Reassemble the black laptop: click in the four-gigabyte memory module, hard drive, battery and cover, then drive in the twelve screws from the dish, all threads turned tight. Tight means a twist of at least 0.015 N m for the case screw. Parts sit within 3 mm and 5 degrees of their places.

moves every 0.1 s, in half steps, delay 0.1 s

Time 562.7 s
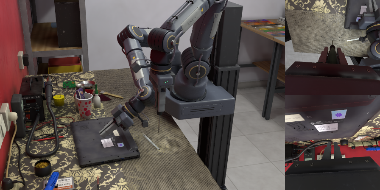C524 R459675529433572480529500404007e483599610 L513631499500600500477500597026e562538551

R517508505521500430500e466528518
R519506507521500430500e479544506
R521504507521500432500
R517502507518500440500
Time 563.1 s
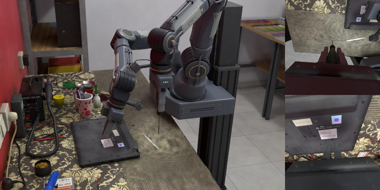C524 R463677530478597494528500404007e478607611 L513631499500600500477500597026e562538551

R515500506515498453500
R509498505508498474500
R505498505
hold
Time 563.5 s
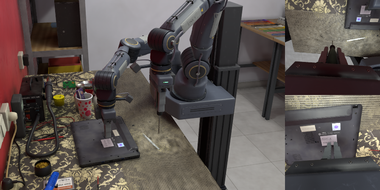C524 R465677530500600500529500404007e484613606 L513632499500600500477500597026e562538551

hold
hold
R500498502
R500490502
R500476502
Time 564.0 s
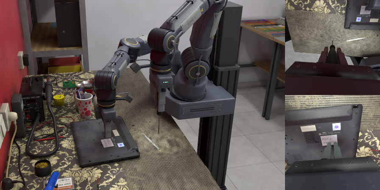C524 R465676531500600500529500404007e484612607 L513632499500600500477500597026e562538551

R504456512
R507438527
R506440550 L487504510
R511466569500500498500e427462573 L463516522
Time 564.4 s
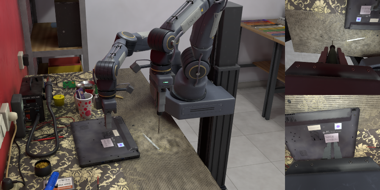C524 R466666536499600500529500404007e476603614 L512632500500600500477500597026e561538550

R514486585e425472583 L443524534
R516494599e430472591 L426532543
R520498606e440472593 L415538549
R520498610e449474596 L409540552
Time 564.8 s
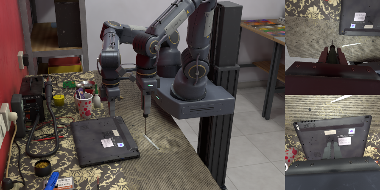C524 R469664555500600500529500404007e461597633 L496639508500600500477500597026e547538550

R520500610e458478592 L411540549
R520498608e468478588 L411540549
R520498608e474478589 L409542552
R518500609e480480588 L409540552
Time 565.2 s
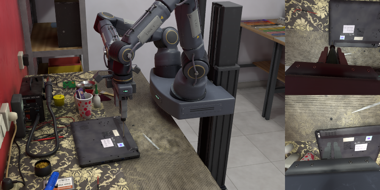C524 R473664579500600500529500404007e454591654 L476649519500600500477500597026e528541552

R520500606e486480589 L413538549
R520498608e493480590 L424534543
R520498608e498482596 L439526534
R518500607e504482595 L467512520
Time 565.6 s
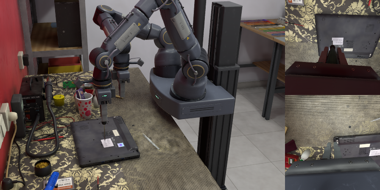C524 R477664602500600500529500404007e452586674 L459657528500600500477500597026e512547556

R519500602e509482594
R517498590e514484585
R514500571e515490566 L502498500
R507500539e510496537
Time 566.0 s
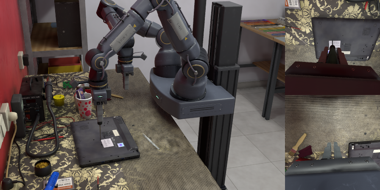C524 R480664621500600500529500404007e455583692 L458657528500600500477500597026e511547556

Re502500512
R502498500
hold
hold
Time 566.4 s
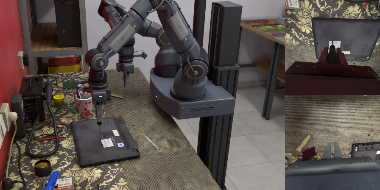C524 R480664623500600500529500404007e455582693 L458657528500600500477500597026e511548556

L502498502
hold
R502500500 L504498501
hold
L502498500
hold
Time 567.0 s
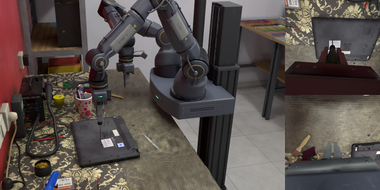C524 R480664623500600500529500404007e455583693 L458657528500600500477500597026e512547556

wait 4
L505506503
L505514503
L505514503
L502510502
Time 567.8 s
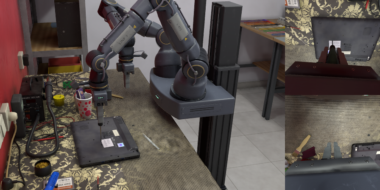C524 R480664623500600500529500404007e455583693 L459659529500600500477500597026e511548556

hold
L502502502
L502500502
hold
